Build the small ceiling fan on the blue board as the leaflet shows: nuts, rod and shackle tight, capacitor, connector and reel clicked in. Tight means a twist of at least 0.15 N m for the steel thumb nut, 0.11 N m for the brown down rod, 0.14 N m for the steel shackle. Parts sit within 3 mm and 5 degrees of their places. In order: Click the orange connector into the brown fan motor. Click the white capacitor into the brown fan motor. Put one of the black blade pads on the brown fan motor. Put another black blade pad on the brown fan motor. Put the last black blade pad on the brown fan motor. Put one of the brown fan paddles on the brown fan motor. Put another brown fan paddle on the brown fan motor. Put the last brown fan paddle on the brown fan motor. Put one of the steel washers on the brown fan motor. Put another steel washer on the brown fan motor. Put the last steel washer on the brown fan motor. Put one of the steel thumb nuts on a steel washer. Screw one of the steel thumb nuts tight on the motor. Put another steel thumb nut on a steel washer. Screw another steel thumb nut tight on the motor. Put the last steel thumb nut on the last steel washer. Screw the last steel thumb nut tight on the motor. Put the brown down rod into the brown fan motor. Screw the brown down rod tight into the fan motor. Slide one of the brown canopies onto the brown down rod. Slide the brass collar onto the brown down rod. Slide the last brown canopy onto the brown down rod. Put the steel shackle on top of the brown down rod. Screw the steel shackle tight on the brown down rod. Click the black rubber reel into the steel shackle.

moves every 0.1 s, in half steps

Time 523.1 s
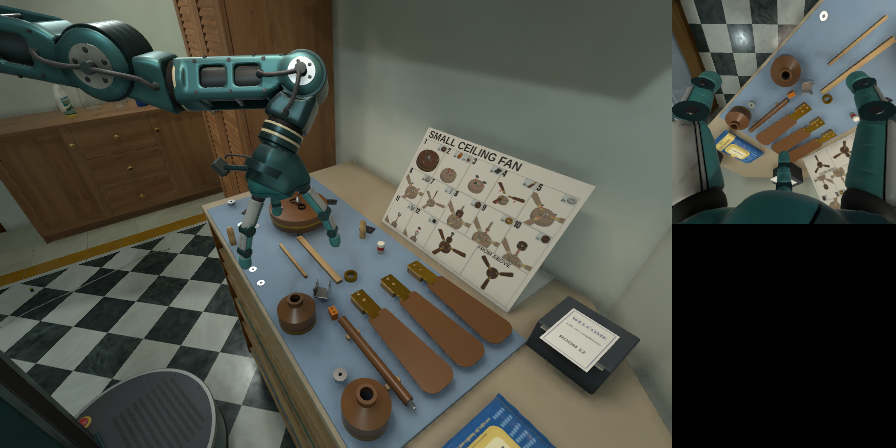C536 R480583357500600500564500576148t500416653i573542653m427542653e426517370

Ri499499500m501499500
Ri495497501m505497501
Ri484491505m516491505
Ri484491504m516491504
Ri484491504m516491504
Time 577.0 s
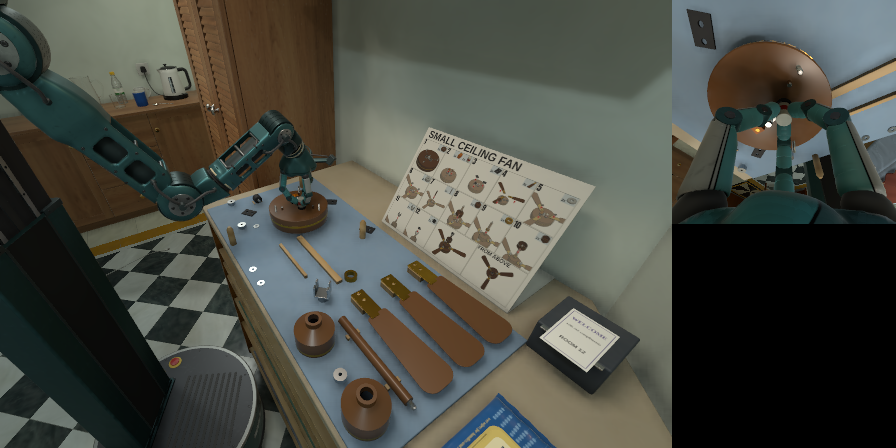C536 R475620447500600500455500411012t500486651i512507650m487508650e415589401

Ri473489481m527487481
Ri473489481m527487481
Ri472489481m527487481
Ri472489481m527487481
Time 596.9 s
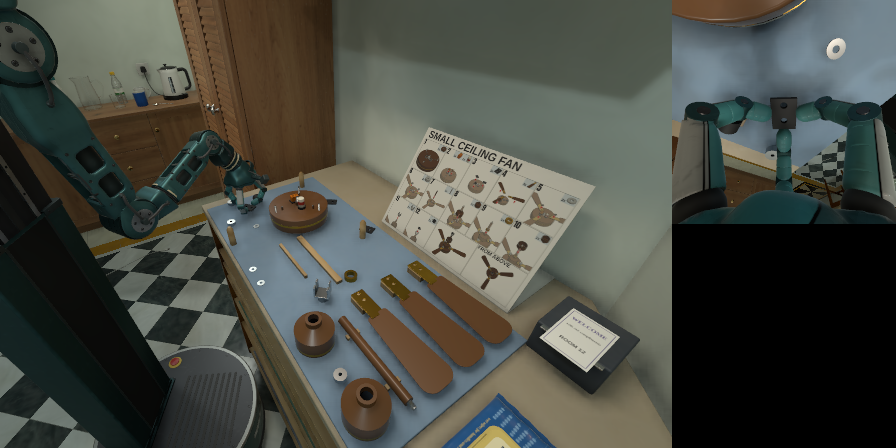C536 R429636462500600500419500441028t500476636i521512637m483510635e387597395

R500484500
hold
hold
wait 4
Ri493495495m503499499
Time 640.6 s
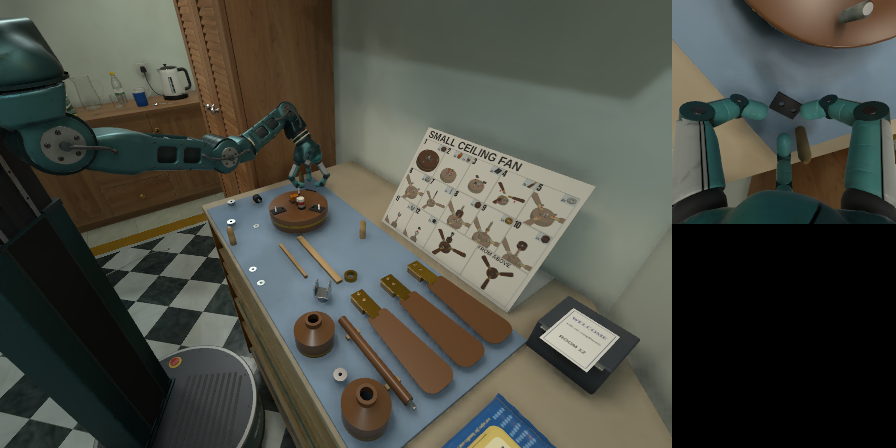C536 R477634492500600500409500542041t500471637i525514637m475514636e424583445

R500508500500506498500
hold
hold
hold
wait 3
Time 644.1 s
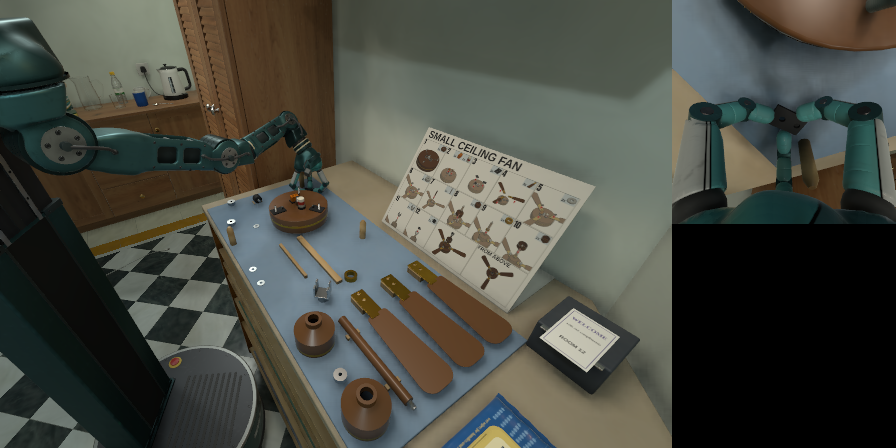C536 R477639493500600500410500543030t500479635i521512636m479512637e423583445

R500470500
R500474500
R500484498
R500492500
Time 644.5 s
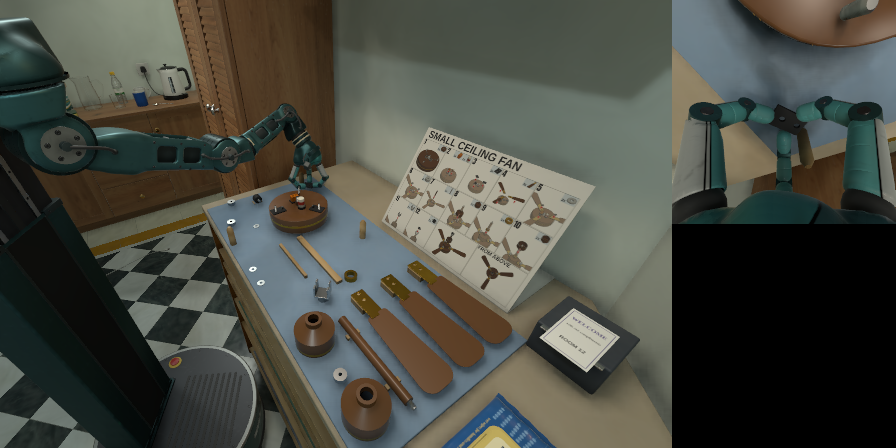C536 R477634492500600500410500543030t500479635i521512636m479512637e424583446

hold
hold
hold
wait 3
R502494500504510501500
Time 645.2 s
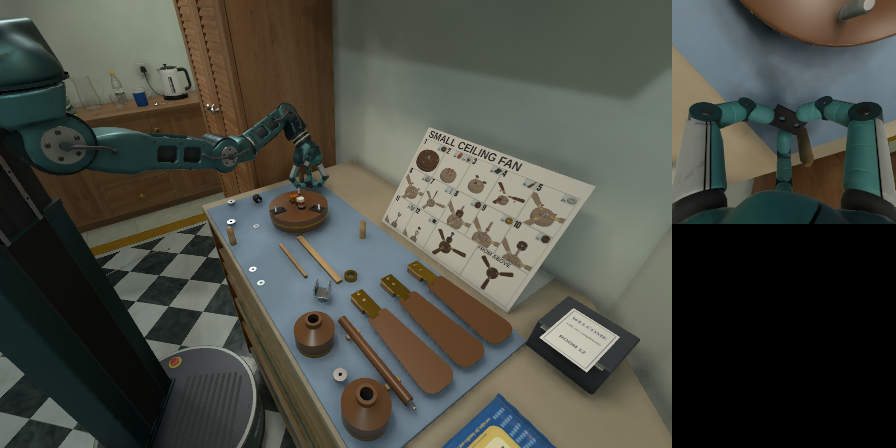C536 R476634493500600500410500543030t500479635i521512636m479512637e424583446

R506484501510522501500
R511474505520538499500
R515466506528554498500
R517464508536566499500
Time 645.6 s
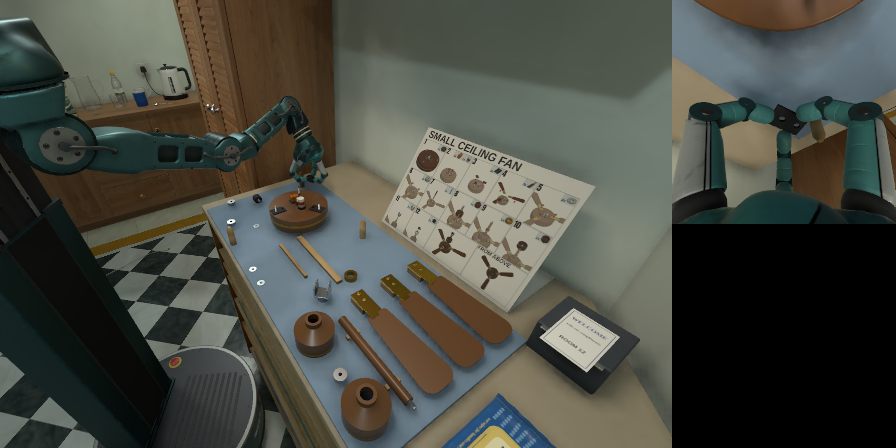C536 R479628494504599517428491569030t500479635i521512636m479512637e426582445

R518466510544572498500
R518474510548572495500t500501500
R518478514551570493500
R516482516553566492500
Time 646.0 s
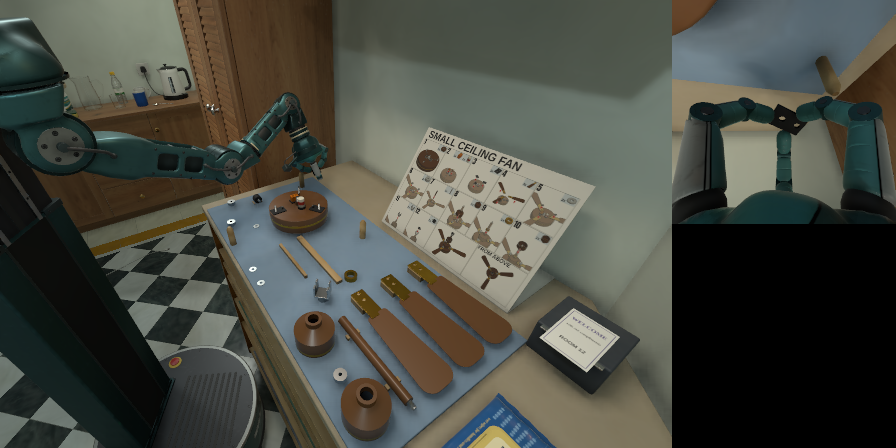C536 R483622498524586544470463588030t500479635i521512636m479512637e426588440

R514484514556566494500
R513484508554566496500
R513484504555566500500m508496496
R512484498551568505500m508496496
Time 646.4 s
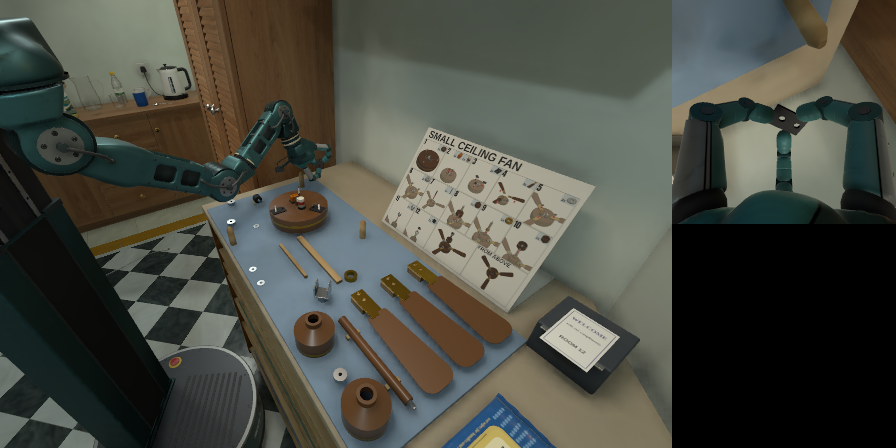C536 R487618500551565556509431572030t500479635i521512636m479512637e423598435

R509486493548570511500m508496495
R508490487547570516500m507497495
R508496483543572520500m507497495
R509498479540572525500m507497496
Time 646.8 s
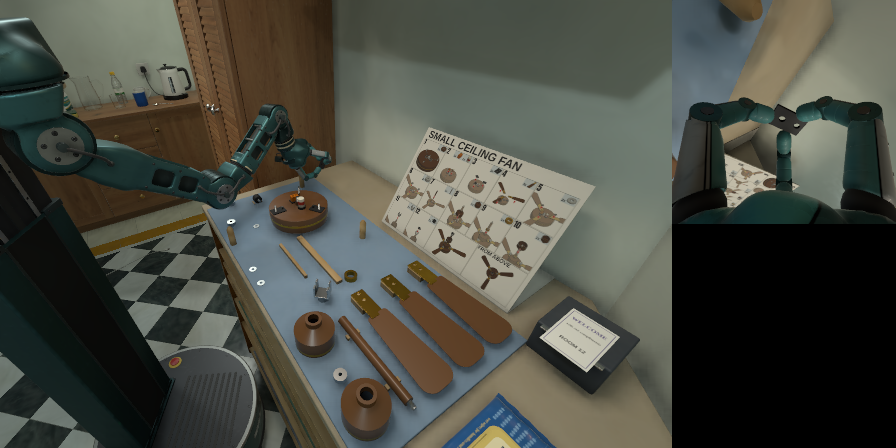C536 R489616497569556546543417536030t500479635i521512636m479512636e421602433

R507500479538570529500m507497496
R505504477537570531500i492497496m508497496
R501504476535572535500i492497496m508497496
R496506474534570538500i492497496m507497496
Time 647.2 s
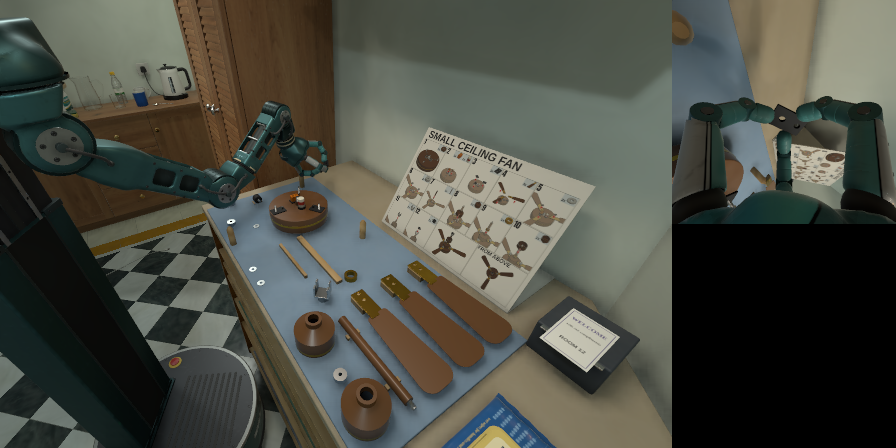C536 R490617491573565520568430478030t500479635i521512636m479512636e423602432

R492506471532568542500i492497496m507497496
R485504468531568546500i492497496m508497496
R479500467529566550500i492497496m508497496
R475498463526564553500i492497496m508497496
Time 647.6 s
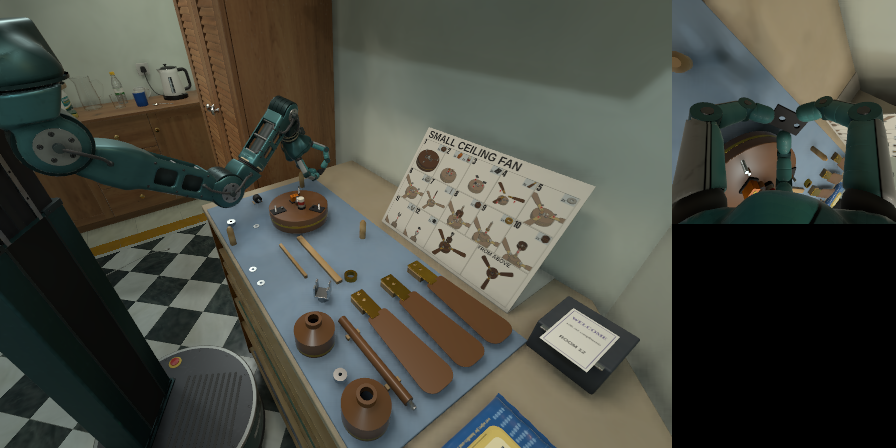C536 R485618484553585505564464432030t500479635i521512636m479512636e427600430

R470494460522562555500i492497496m508497496
R465494454520564556500i492497496m508497496
R461498451516564554500i492497496m508497496
R459506453511562547500i492497496m508497496
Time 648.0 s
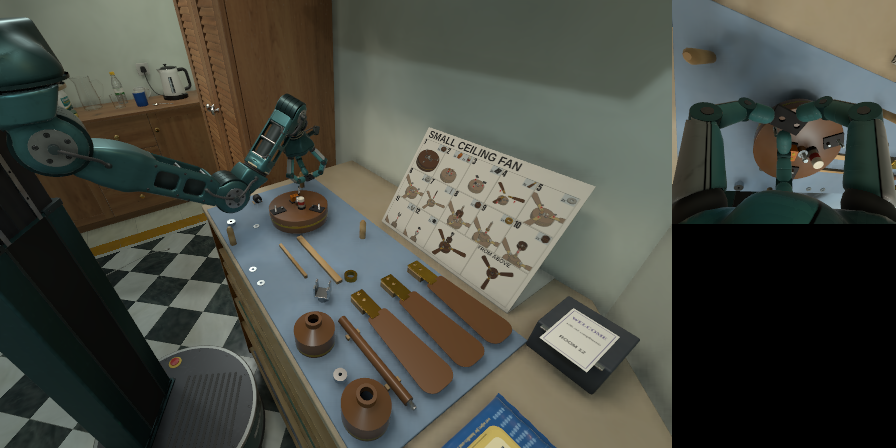C536 R477618474517598501533495406030t500479635i521512636m479512636e432600425

R462512459505556538500i492497496m508497496
R470514472502542526500i492497496m508497496
R479512483498526516500i492497496m508497496
R491506493499514508500i492497496m508497496
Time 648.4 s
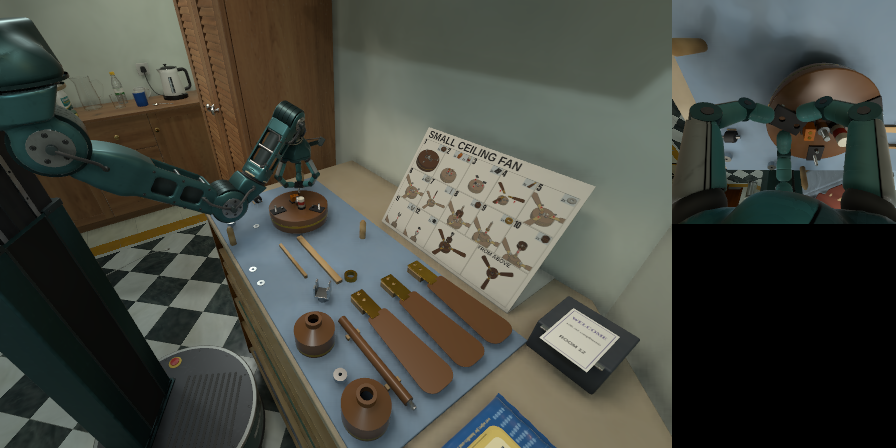C536 R471620469500600500506500400030t500479635i521512636m479512636e431604420

R498502498i492497496m508497496
Ri492497496m508497496
Ri492497496m508497496
R500502500i492497495m508497496
Ri492497495m508497496
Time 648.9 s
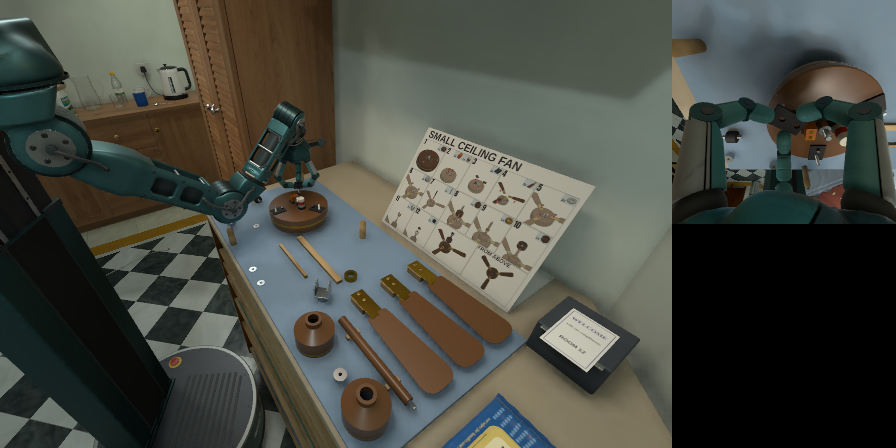C536 R470621469500600500505500400030t500479635i521512636m479512636e431605420

Ri492497496m508497496e495494497
Ri492497496m508497496e491488495
Ri492497496m508497496e489484492
Ri492497496m508497496e489482492
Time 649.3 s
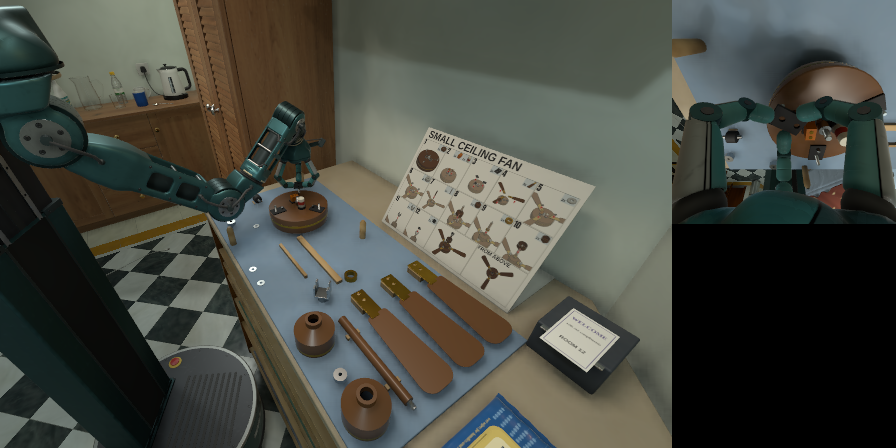C536 R470621469500600500505500400030t500479635i521512636m479512636e430602419

Ri492497496m508497496e486480490
Ri492497495m508497496e486478490
Ri492497495m508497496e486476490
Ri492497495m508497496e489478492
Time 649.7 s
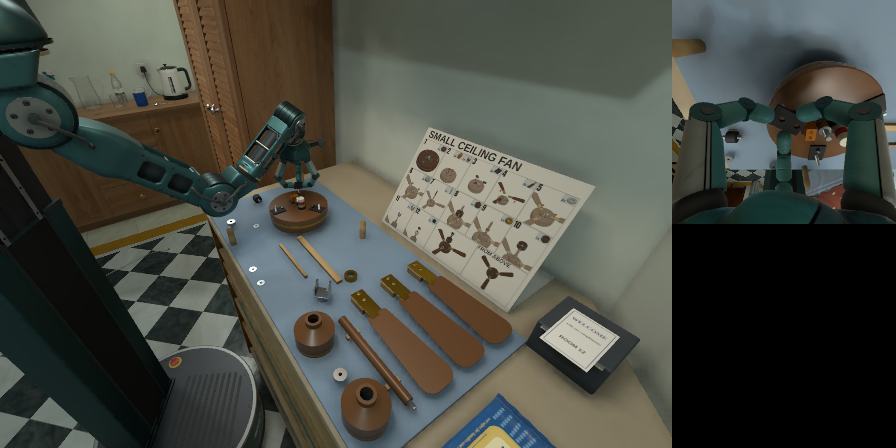C536 R471621469500600500505500400030t500479635i521512636m479512636e427598417

Ri492497496m508497496e491482493
Ri492497496m508497496e493486495
R500498500i492497496m508497496
Ri492497496m508497496
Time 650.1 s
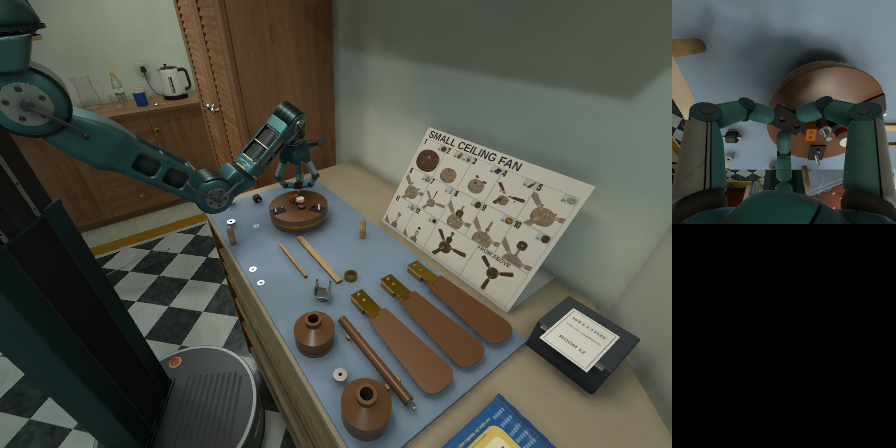C536 R470621469500600500505500400030t500479635i521512636m479512636e425594416

Ri492497496m508497496
Ri492497496m508497496
Ri492497496m508497496
Ri492497496m508497496
Ri492497496m508497496
Ri492497495m508497496
Ri492497495m508497496
R498498498i492497496m508497496
Ri492497496m508497496
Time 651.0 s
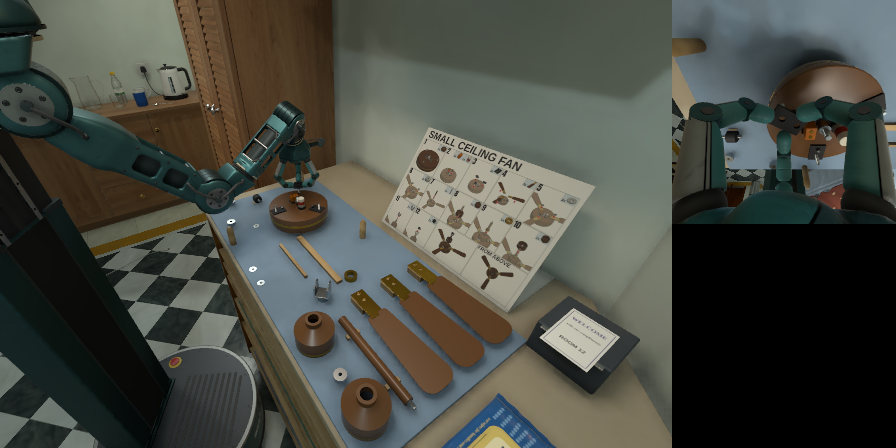C536 R470620469500600500505500400030t500479635i521512636m479512636e425595416

R500500500i492497496m508497496
Ri492497496m508497496
Ri492497496m508497496
Ri492497496m508498496
Ri492497496m508498496
Ri492497496m508498497
Ri492497496m508497496
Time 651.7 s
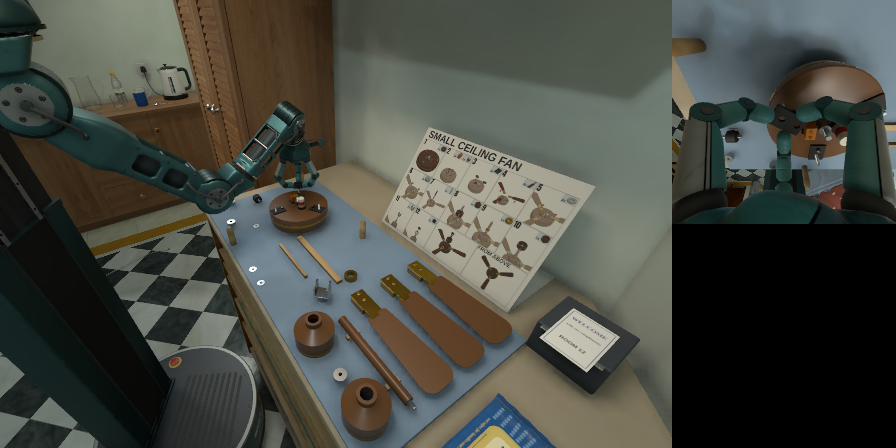C536 R470620469500600500505500400030t500479635i521512636m479512636e425595416

R500502500i492497496m508497496
R500506500i492497496m508497496
R500510500498498500500i492497496m508498496
R500512500i492497496m508498496
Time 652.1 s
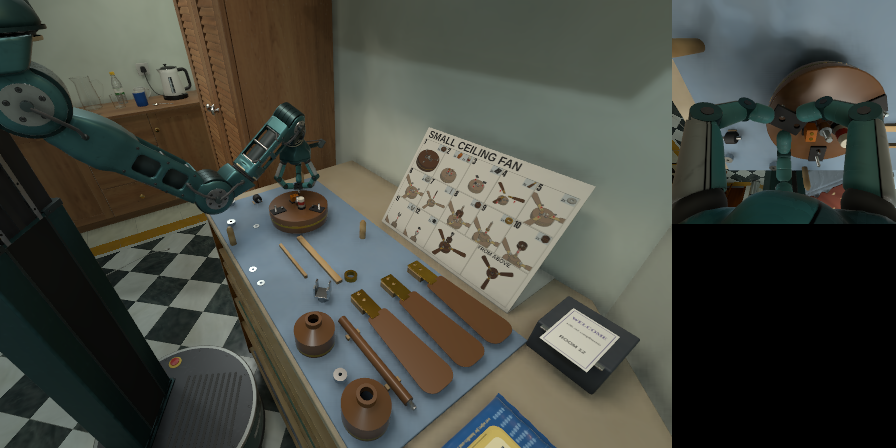C536 R470622469500600500506500400030t500479635i521512636m479512637e425595416

R500508500i492497496m508497496
R500506500i492497496m508497496
Ri492497496m508498496
Ri492497496m508498496
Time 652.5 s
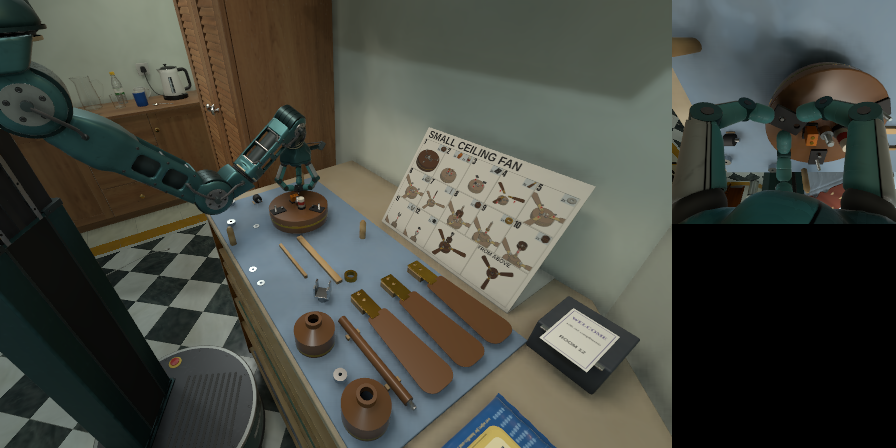C536 R470623469500600499506499400030t500479635i521512636m479512637e425595416

Ri492498496m508498496
Ri492498496m508497496
Ri492498496m508497496
Ri492498496m508498496
Ri492498496m508498496
Ri492498496m508498496
Ri492498496m508497496
R500504498i492498496m508497496
R500510498i492498496m508498496
R500516500i492498496m508498496
R500518500i492498496m508498496
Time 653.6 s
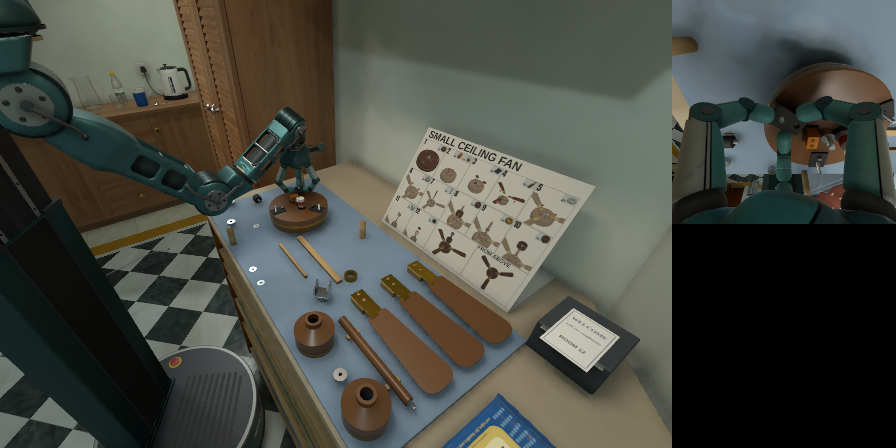C536 R470625469500600499506499400030t500479635i521512636m479512637e424596415

R500516500i492498496m508498496
R500510500i492498496m508498496
R500504500i492498496m508498496
Ri492498496m508498496
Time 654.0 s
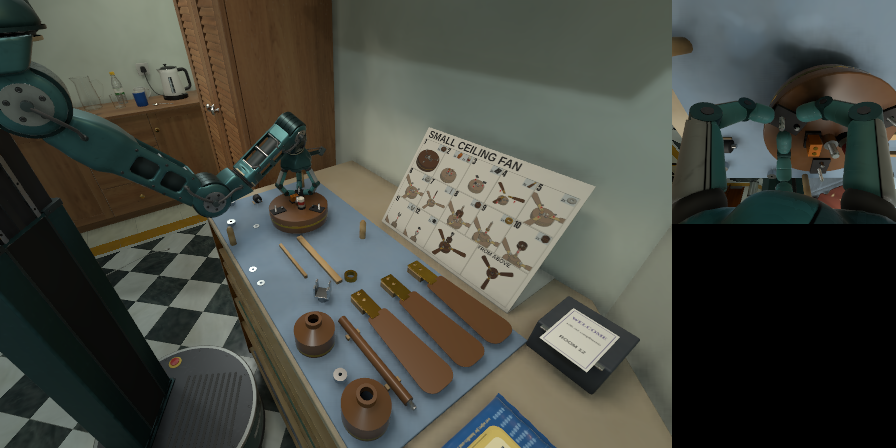C536 R470627469500600499506499400030t500479635i521512636m479512637e424596415

Ri492498496m508498496
Ri492498496m508498496
Ri493498497m507498497
Ri497499499m503499499
Rt500499500i501500500m499500500
Rt500498500i501501500m499501500
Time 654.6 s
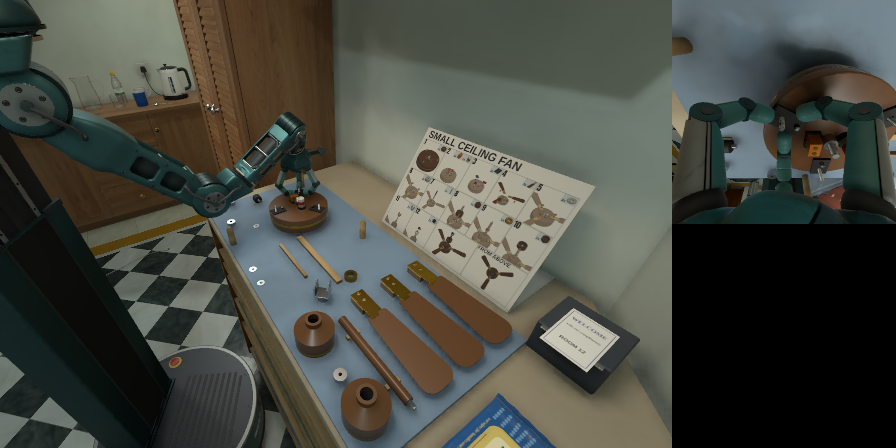C536 R470627469500600499506499400030t500478635i521512637m479512637e424596415

Rt500497500i502501500m498501500
Rt500495500i504502500m496502500
Rt500495501i502501500
Rm498501500
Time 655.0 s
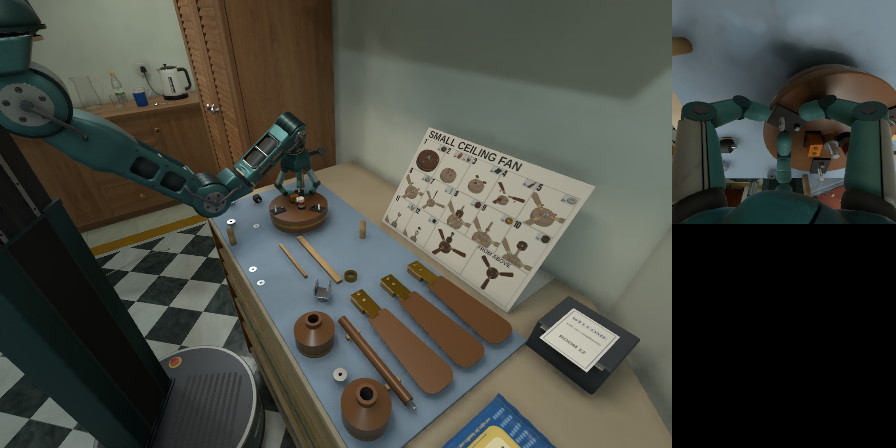C536 R470627469500600499506499400039t500473636i524514637m476514637e424596415

hold
hold
R500496500t500506500i496497500m505497500
R500490500
R496478499i496497500
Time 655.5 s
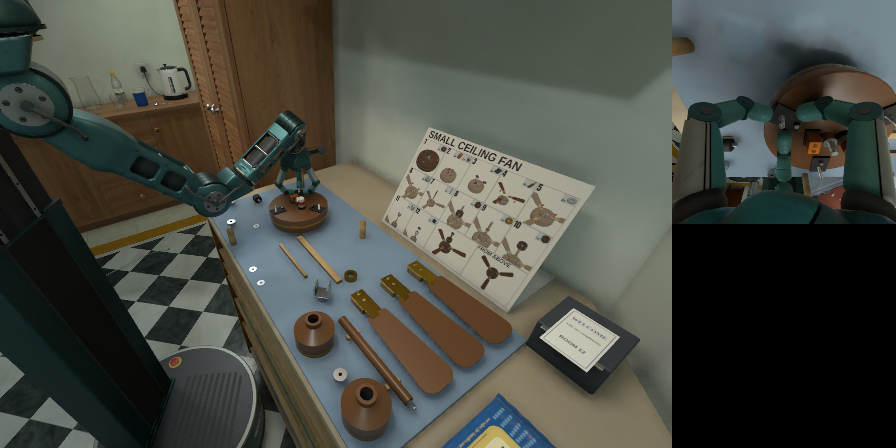C536 R470626469500600499506499400030t500477637i521512637m479512637e424596415

R487470494500502500500t500502498i496497497m504497497
R473466484500506500500t500499500i499499500m501499500
R458468472498508500500t500500499i496498498m504498498
R441476456496510501500t500505498i492495496m508495496
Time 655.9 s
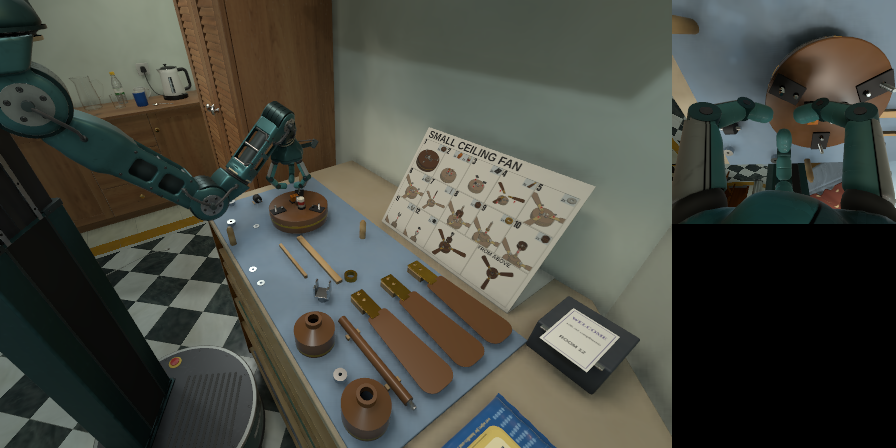C536 R464619464500600499502499400024t500478635i517510635m483510635e422598414

R429486443496514503500t500501500i499500500m501499500
R422498434496516503500t500499501i503502502m497502502
R424510432496518503500
R430528437499522504500t500499501
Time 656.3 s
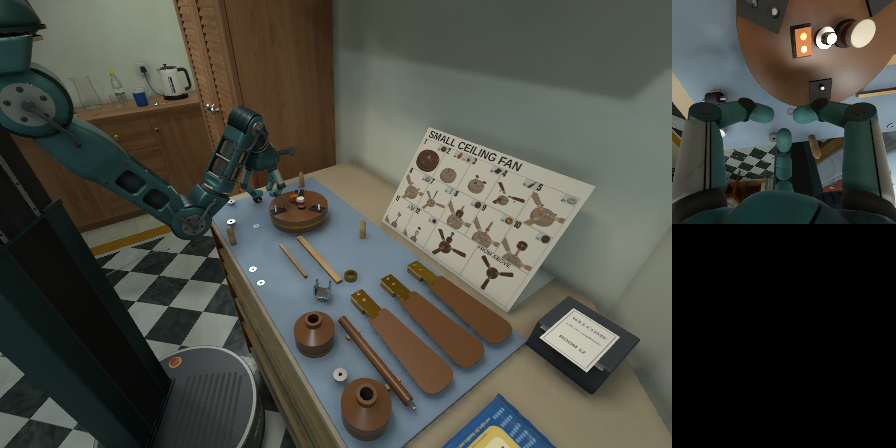C536 R448619451499600498489498401025t500478636i518510636m482510636e411607406

R440546446499524504500
R456558462500524502500
R472558476502520498500
R488546488501514496500
